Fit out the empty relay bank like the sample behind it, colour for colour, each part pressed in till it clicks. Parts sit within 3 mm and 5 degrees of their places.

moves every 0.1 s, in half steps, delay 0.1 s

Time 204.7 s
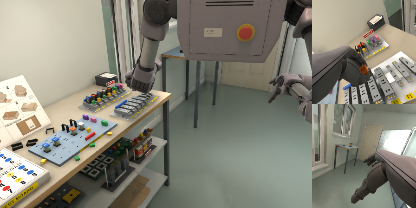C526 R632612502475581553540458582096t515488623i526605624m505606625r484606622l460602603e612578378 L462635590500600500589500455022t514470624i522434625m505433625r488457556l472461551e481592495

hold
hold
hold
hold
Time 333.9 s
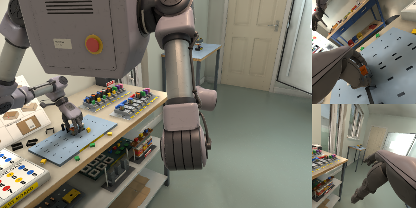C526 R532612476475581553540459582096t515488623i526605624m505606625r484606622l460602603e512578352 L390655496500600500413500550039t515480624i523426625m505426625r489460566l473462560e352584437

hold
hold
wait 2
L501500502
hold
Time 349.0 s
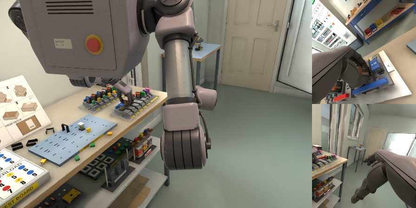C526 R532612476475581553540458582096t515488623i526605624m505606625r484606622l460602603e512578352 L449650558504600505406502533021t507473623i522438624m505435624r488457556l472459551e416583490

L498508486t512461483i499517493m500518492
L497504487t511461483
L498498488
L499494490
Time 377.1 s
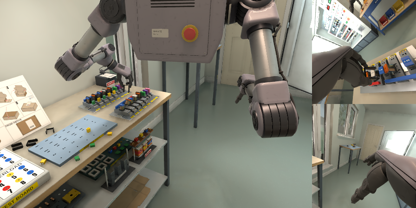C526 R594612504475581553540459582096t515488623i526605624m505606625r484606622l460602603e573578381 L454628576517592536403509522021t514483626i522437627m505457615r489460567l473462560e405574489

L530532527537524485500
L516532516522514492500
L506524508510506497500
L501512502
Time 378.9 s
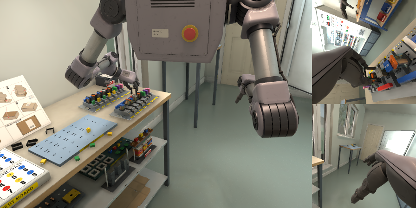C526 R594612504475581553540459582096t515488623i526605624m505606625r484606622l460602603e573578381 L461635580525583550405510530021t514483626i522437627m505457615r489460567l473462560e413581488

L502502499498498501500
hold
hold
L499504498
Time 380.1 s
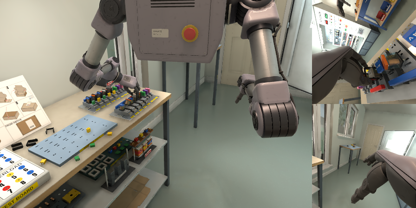C526 R594612504475581553540459582096t515488623i526605624m505606625r484606622l460602603e573578381 L461643579524583550405509530021t514483626i522437627m505457615r489460567l473462560e417584488

L500510500
L500508500
L500506500
L500504500
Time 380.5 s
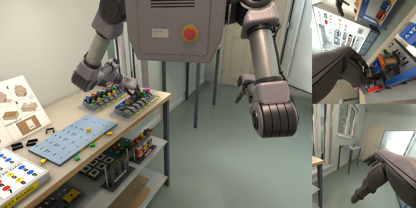C526 R594612504475581553540458582096t515488623i526605624m505606625r484606622l460602603e573578381 L461645579524583550405509530021t514483626i522437627m505457615r489460567l473462560e419585488

L500506500
hold
hold
L499504496
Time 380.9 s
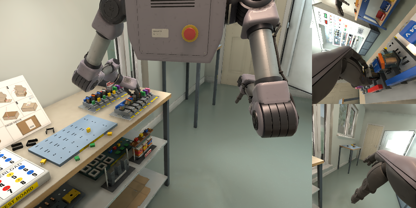C526 R594612504475581553540458582096t515488623i526605624m505606625r484606622l460602603e573578381 L461645580524583550405509530021t514483626i522437627m505457614r489460567l473462560e419585488

hold
L499500498
L499474498
L500448497
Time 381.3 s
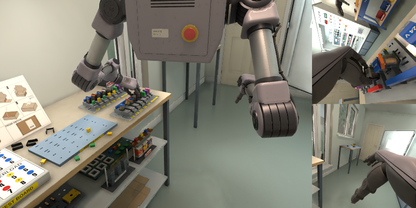C526 R594612504475581553540459582096t515488623i526605624m505606625r484606622l460602603e573578381 L461643579524583550405509529021t514483626i522437627m505457614r489460567l473462560e418585488

L500442500
L501454502
L501472502
L500488500
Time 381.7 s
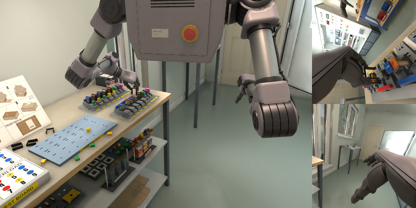C526 R594612504475581553540459582096t515488623i526605624m505606625r484606622l460602603e573578381 L461633579523583550405509530021t514483626i522437627m505457614r489460567l473462560e412581487

hold
L500500500
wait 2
L500506500
L500510500
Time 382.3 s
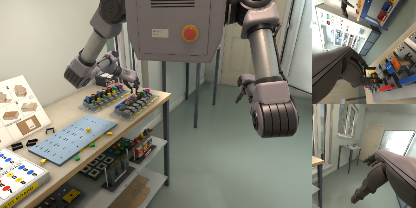C526 R594612504475581553540459582096t515488623i526605624m505606625r484606622l460602603e573578381 L461633579524583550405509530021t514483626i522437627m505457614r489460567l473462560e412581487

L500510500
L498506501
L497506500
L500508500
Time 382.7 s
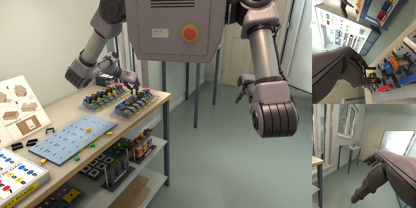C526 R594612504475581553540459582096t515488623i526605624m505606625r484606622l460602603e573578381 L461635580524583550405509530021t514483626i522437627m505457614r489460567l473462560e413581487

L502516499
L502522499
L500528500
L498528501
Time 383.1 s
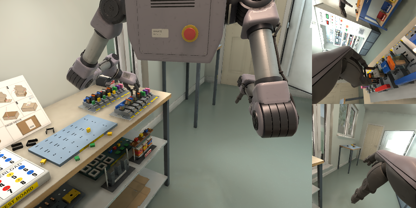C526 R594612504475581553540459582096t515488623i526605624m505606625r484606622l460602603e573578381 L461639579524583550405509530021t514483626i522437627m505457614r489460567l473462560e416583487

L498524501
L500520500
L502514499
L500510500
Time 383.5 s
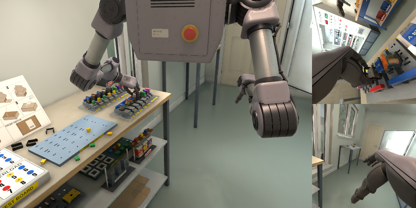C526 R594612504475581553540459582096t515488623i526605624m505606625r484606622l460602603e573578381 L461643579524583550405509530021t514483626i522437627m505457614r489460567l473462560e418584488

L500508500
L500506500
L500504500
L500504500
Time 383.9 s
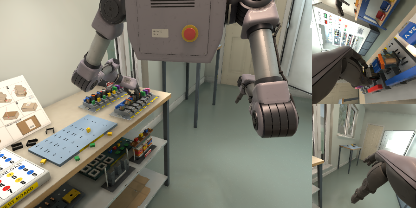C526 R594612504475581553540459582096t515488623i526605624m505606625r484606622l460602603e573578381 L461645579524583550405509530021t514483626i522437627m505457614r489460567l473462560e419585488

hold
hold
hold
L499506498
L500512497
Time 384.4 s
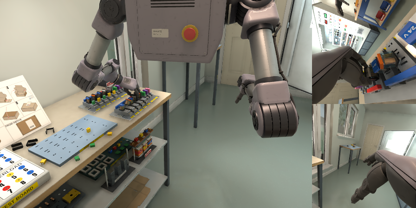C526 R594612504475581553540459582096t515488623i526605624m505606625r484606622l460602603e573578381 L461645579524583550405509530021t514483626i522436627m505457614r489460567l473462560e419585488

L502514496
L500518494t501495496
L501522492t501494495
L501526492t502492495
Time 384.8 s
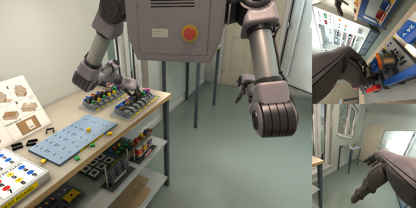C526 R594612504475581553540458582096t515488623i526605624m505606625r484606622l460602603e573578381 L461647579524583551405509530021t513484625i522438626m505459612r489460567l473462560e420586488

L498524491t503487496m500496506
Lt504481498m500493507
Lt504483500m500490509
hold
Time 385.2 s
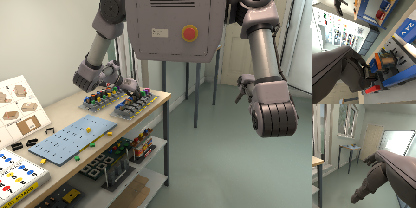C526 R594612504475581554540458582096t515488623i526605624m505606625r484606622l460602603e573578381 L462647579524583551405509530019t513484622i522438626m505462608r489460567l473462560e420586488

L499522490
L500530487
L498536486
L497536484
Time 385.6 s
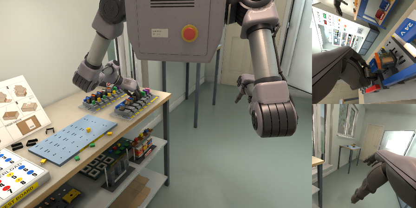C526 R594612504475581554540458581096t515488623i526605624m505606625r484606622l460602603e573578381 L461647580524582551405509530019t513482624i522436627m505460609r489460567l473462560e420586487

hold
Lt502496500m500497505
Lt503493500m500496506
L498532486t502493500i499507498m500498502
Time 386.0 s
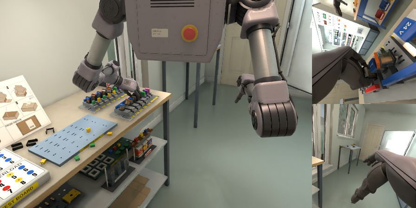C526 R594612505475581554540458581096t515488623i526605624m505606625r484606622l460602603e573578381 L461648580524582552405509530019t513483624i522437626m505461607r489460567l473462560e420586487

L495518488t501496500i500501500m500498502
L495504494t500498499i500498500
L496496495t500499499i500498500m500499502
L497492500i500499500
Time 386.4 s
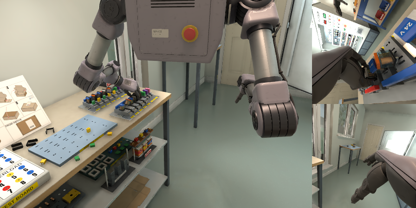C526 R594612504475581553540458582096t515488623i526605624m505606625r484606622l460602603e573579381 L461648579524583550405509530021t512484624i522436627m505461607r489460567l473462560e420586488

Lt501500500i500499500
L500492503t501501500i500496499m500502489
L501482502t502503501i501490499m500501478
L496470498498498501500t502505500i501489499m500500478
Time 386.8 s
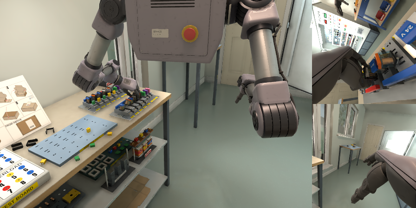C526 R594612504475581553540458582096t515488623i526605624m505606625r484606622l460602603e573578381 L461646579524583550405509530023t513485624i522433626m505462601r489460567l473462560e419585488

L478460492493492501500m500497485
L452456486484486503500t500501500m500496490
L417460476471476503500t500499500m500498495
L391470469461468504500t500497500m500498496
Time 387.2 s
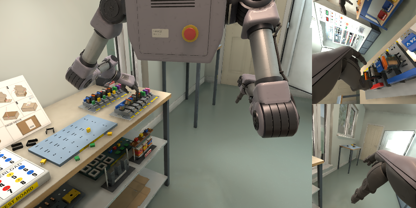C526 R594612504475581553540459582096t515488623i526605624m505606625r484606622l460602603e573578381 L454638577519587545403510522033t515489624i523423625m505459579r489460567l473462560e407576486

L377482465459464503500t500497500m500498497
L374490465458462506500t500497500m500498497
L375502463458462506500
L382510466460464505500
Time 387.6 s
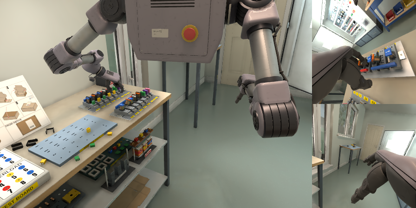C526 R594612504475581553540459582096t515488623i526605624m505606625r484606622l460602603e573578381 L428635569507598520401508493031t515485624i523423625m505456575r489460567l473462560e391557486

L406520472469472503500
L439522483478482502500
L474518491488492502500
hold
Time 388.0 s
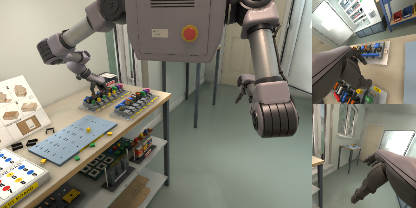C526 R594612504475581553540459582096t515488623i526605624m505606625r484606622l460602603e573578381 L411638563503600501404503474030t515485624i523423625m505456575r489460567l473462560e391555487

hold
L500500500
B499501501
B494507508
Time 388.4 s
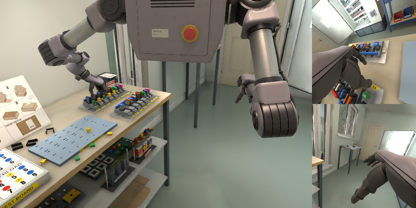C526 R594612504475581553540458582096t515488623i526605624m505606625r484606622l460602603e573578381 L410639563503600500404502473030t515485624i523423625m505456575r489460567l473462560e391556487

B485517522
B475529537
B466538549
B461543556
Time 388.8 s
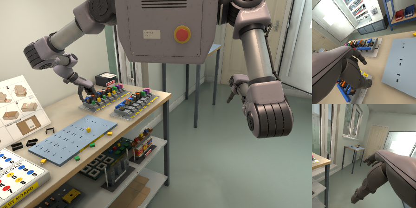C526 R576612505470581551532458585096t515488623i526605624m505606625r484606622l460602603e566578380 L387639546502600500407502464030t515485624i523423625m505456575r489460567l473462560e375556469

B461542556
B463540553
B470533543
B481521528
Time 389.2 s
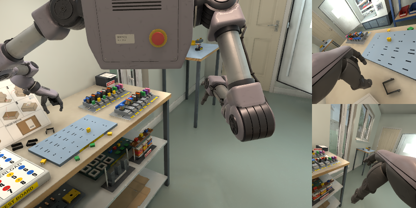C526 R548612503463581546521459589096t515488623i526605624m505606625r484606622l460602603e558578379 L356639518502600500412502452030t515485624i523423625m505456575r489460567l473462560e357556444

B492509513
hold
hold
hold
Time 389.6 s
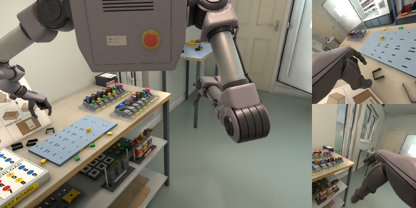C526 R542612502462581545517458589096t515488623i526605624m505606625r484606622l460602603e554578378 L350639511502600501414503449030t515485624i523423625m505456575r489460567l473462560e350556432

hold
hold
hold
L509514495
L516534492
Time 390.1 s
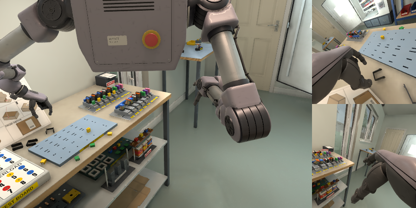C526 R542612502462581545517459589096t515488623i526605624m505606625r484606622l460602603e554578378 L350639511502600501414502449030t515485624i523423625m505456575r489460567l473462560e350556432

L521564490
L515584493
L510578497
L506560498
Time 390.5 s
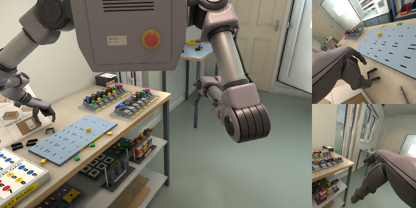C526 R542612502462581545517459589096t515488623i526605624m505606625r484606622l460602603e554578378 L353650509503600501414503449030t515485624i523423625m505456575r489460567l473462560e357566433

L500538500
L499526498
L500514500
hold
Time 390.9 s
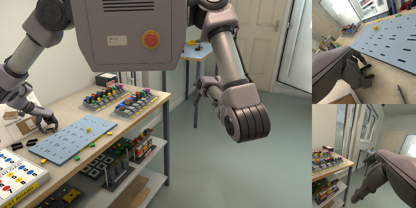C526 R542612502462581545517458589096t515488623i526605624m505606625r484606622l460602603e554578378 L353661508503600501414503449030t515485624i523423625m505456575r489460567l473462560e363573437

hold
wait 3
L501500502
hold
hold
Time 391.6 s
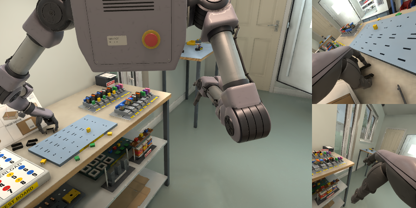C526 R542612502462581545517459589096t515488623i526605624m505606625r484606622l460602603e554578378 L354661509502600501414502449030t515485624i523423625m505456575r489460567l473462560e363574437

hold
Lt500499500i500501500
Lt500496500i499505500
Lt500495500
Li500504500
Lt500496500i500504500
Lt500496500i500504500
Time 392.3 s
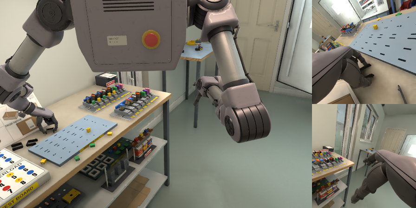C526 R542612502462581545517459589096t515488623i526605624m505606625r484606622l460602603e554578378 L354661509502600501414502449022t515480624i523429625m505456575r489460567l473462560e364574437

Lt500496500i500504500
Lt500499500i500501500
Lt501494499i500506499m500500498r500500498l500500498
Lt501490498i499510497m500500497r500500497
Lt501488498i499512497m500500497r500500497l500500497
Lt501487497i499513497m500500497r500500497
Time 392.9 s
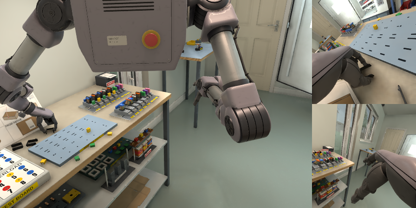C526 R542612502462581545517459589096t515488623i526605624m505606625r484606622l460602603e554578378 L354661509502600501414502449019t515478624i522431625m505456572r489460564l473462558e364574437

Lm500500497r500500497l500500498
Lm500500497r500500497l500500498
Lt503487498m500500497r500500497l500500498
hold
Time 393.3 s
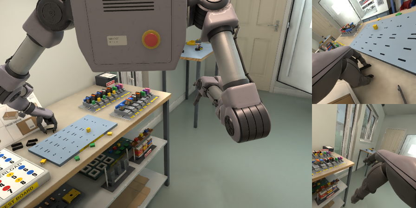C526 R542612502462581545517459589096t515488623i526605624m505606625r484606622l460602603e554578378 L354661509502600501414502449018t514477624i522431626m505456568r489460561l473462555e364574437

L500498500m500500497r500499497l500499498
L500486500
L501474502m500500497r500499498l500499498
L516464507500490500500
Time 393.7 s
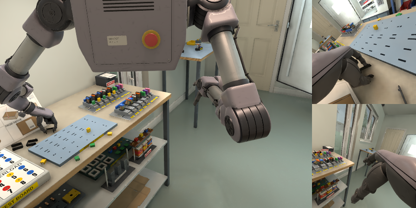C526 R542612502462581545517458589096t515488623i526605624m505606625r484606622l460602603e554578378 L354660509502600501414502449018t514477624i522431626m505456566r488459558l473461553e363573437

L535458517500480500500m500499498r500499499l500499498
L560466525500468500500
L574478532500462500500
L579488533502458499500
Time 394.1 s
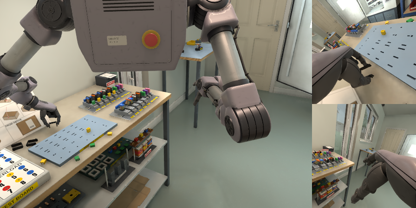C526 R542612502462581545517459589096t515488623i526605624m505606625r484606622l460602603e554578378 L362652513501600501424501435019t514477624i522431626m505455563r488458556l472460551e360570427

L581494537502456499500
L581500537500456500500
L578504537500456500500
L568514532501460502500
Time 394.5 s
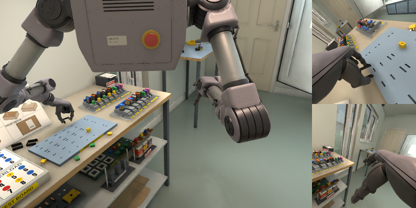C526 R542612502462581545517459589096t515488623i526605624m505606625r484606622l460602603e554578378 L379651520501600501447502415019t514477624i522431626m505455563r488458556l472460551e374582423

L555524525501470502500
L533528514501482502500
L511526507
L497518500
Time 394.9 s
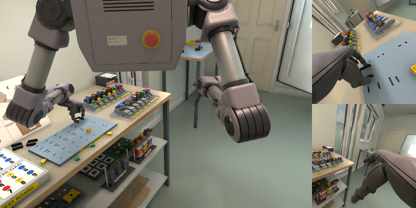C526 R542612502462581545517458589096t515488623i526605624m505606625r484606622l460602603e554578378 L389655525501600502464502407019t514477624i522431626m505455563r488458556l472460551e387591423

L497510500
hold
hold
hold
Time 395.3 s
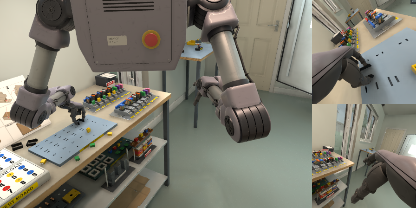C526 R542612502462581545517459589096t515488623i526605624m505606625r484606622l460602603e554578378 L388657525500600502464502407019t514477624i522431626m505455563r488458556l472460551e388591424

Lt501494499i499507499
Lt501500500i500501500
Lt500501500i500499500
hold
Lt500501500i500499500
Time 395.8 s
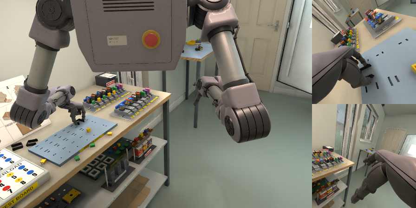C526 R542612502462581545517459589096t515488623i526605624m505606625r484606622l460602603e554578378 L388657525500600502464502407022t514479625i523429626m505455563r488458556l472460551e388591424

Li500499500
Lt500505500i500495500m500500501
Lt500506500i500494500m500501505r500501505l500501504
Lt500504500m500502507
Lm500501507r500501505l500501505
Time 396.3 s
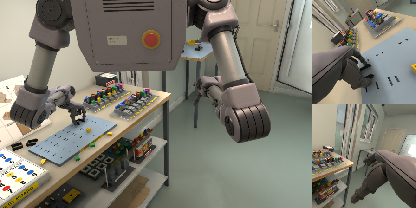C526 R542612502462581545517459589096t515488623i526605624m505606625r484606622l460602603e554578378 L388657525500600502464502407029t514484625i523423626m505456567r488459560l473461554e388591424

Lt501500500m500500506r500501505l500501504
Lr500501504l500501504
L500498500r500500503
Lm500500501
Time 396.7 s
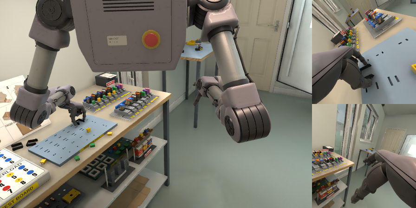C526 R542612502462581545517459589096t515488623i526605624m505606625r484606622l460602603e554578378 L388657525500600502464502407030t515484625i523423626m505456573r489460565l473462559e388591424

L500492500m500500501r500500501
L500480500
L494468500495500491500
L484466500487500475500
